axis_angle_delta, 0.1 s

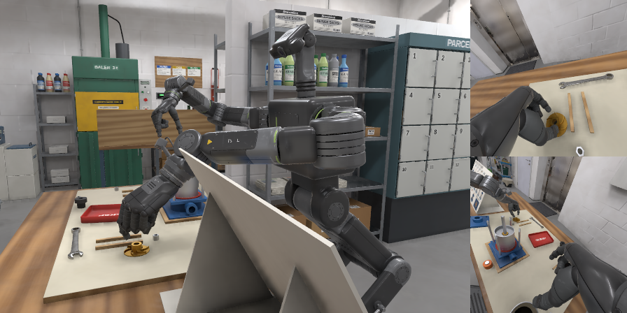R 437 -252 232, -17 30 -94, 86 50 0, 57, tips 15 -2 124, 15 96 125, 6 44 74, -10 40 66, -21 40 59. L 601 241 60, 14 -26 -96, -91 -41 -2, 17, tips 15 -24 124, 15 -69 125, 6 -44 75, -10 -40 66, -21 -39 60. Base. Camera 647 971 343, -35 -92 -16, -93 36 1

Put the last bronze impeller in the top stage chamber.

right position: 0.0 0.0 0.0; gripper: 5.7; thumb: 0.0 0.0 0.0; index: 0.0 -0.1 0.0; middle: 0.0 0.0 0.0; ring: 0.0 0.0 0.0; little: 0.0 0.0 0.0
left position: 0.0 0.0 -1.9; rotation: -0.01 -0.15 0.99 0.1; thumb: 0.0 0.0 0.0; index: 0.0 0.0 0.0; ring: 0.0 0.0 0.0; little: 0.0 0.0 -0.1
base: 0.0 0.0 0.0
